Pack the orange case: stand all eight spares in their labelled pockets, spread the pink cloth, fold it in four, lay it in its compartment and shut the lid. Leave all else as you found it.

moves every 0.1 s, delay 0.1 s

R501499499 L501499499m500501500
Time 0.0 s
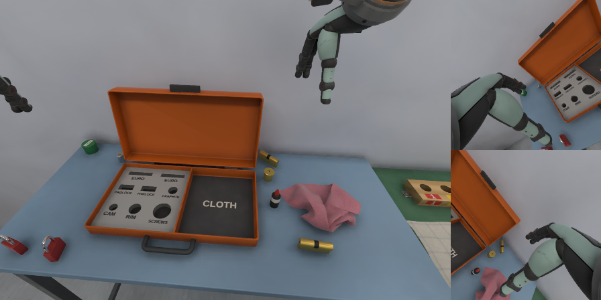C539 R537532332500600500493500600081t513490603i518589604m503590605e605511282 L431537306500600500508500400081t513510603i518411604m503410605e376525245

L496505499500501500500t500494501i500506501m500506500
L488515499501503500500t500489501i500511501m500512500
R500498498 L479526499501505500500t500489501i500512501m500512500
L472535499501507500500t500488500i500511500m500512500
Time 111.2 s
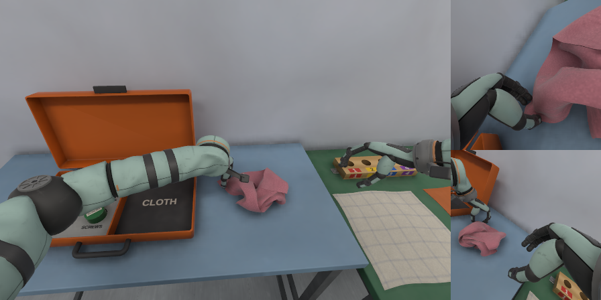C539 R575586335455589501467482593044t512511605i518567605m503568605e633534249 L503620359500600500479500402027t513483604i518443606m504443605e434569298

Lt500496500i500506500m500505500
Lt500495500i500506500m500505500
Lt500495500i500506500m500505500
Lt500495500i500506500m500505500
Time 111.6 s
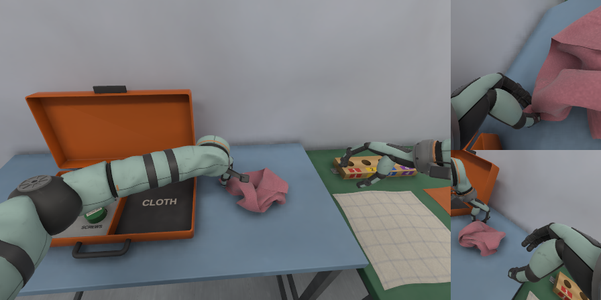C539 R575586335455589501467482593044t512511605i518567605m503568605e633534249 L503620359500600500479500402018t512479605i518450606m504449605e434568298

Lt500494500i500507500m500505500
L498501499t500494500i500507499m500505500
Lt500494500i500507498m500505500
Lt500494500i500506498m500505500
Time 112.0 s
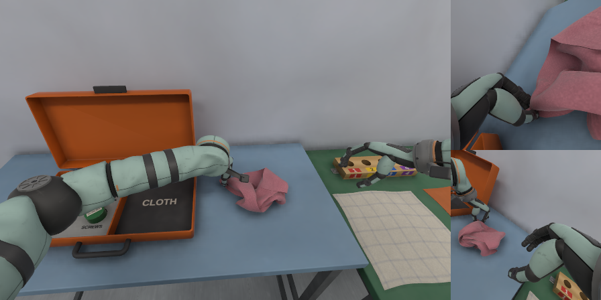C539 R575586335455589501467482593044t512511605i518567605m503568605e633534249 L503620359500600500479500402006t512475605i518457606m504454605e434569298

Lt500493500m500505500
Lt501493499m500505499
Lt501490497i499504498m500503498
Lt503476490i498514493m500508495
Lt505464482i497522488m501512493
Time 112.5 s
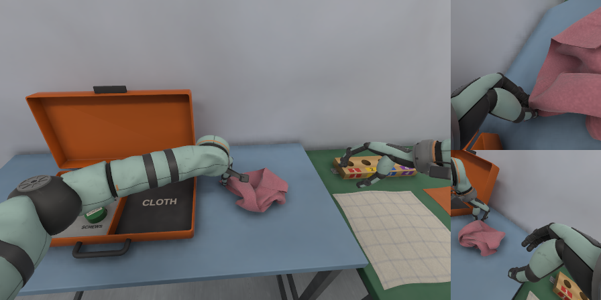C539 R575586335455589501467482593044t512511605i518567605m503568605e633534249 L503620360500600500479500402001t512472605i518459605m504459606e434569298

L499501499t506462478i497524485m501513492
Li497524486
L499499499
L499488499m501513492
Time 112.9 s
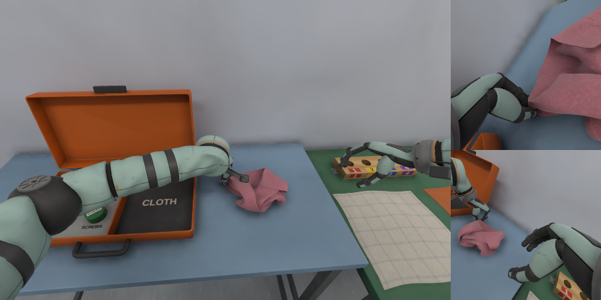C539 R575586335455589501467482593044t512511605i518567605m503568605e633534249 L503620359500600500479500402000t512470605i518460605m504459605e434569298

L499473499i496524485
L499459499
L500451498e499472504
L501450497501502500500
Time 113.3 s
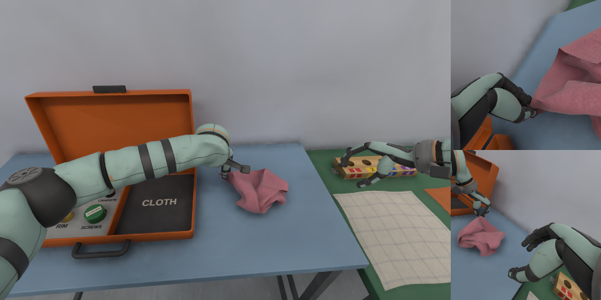C540 R575586335455589501467482593044t512511605i518567605m503568605e633534248 L503610359500600500479500402000t511470604i518460605m503459605e433563299

L503452496501503500500
L503455496502506499500
L504458495503508499500
L504465495502508499500
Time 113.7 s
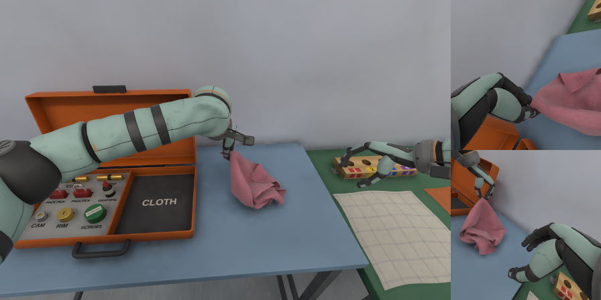C539 R575585335455589501467482593044t512511605i518567605m503568605e633534248 L504590358501600502474502403000t511469604i518460605m503459605e432552300

L504472496502507499500
L502484497
L500493498
hold
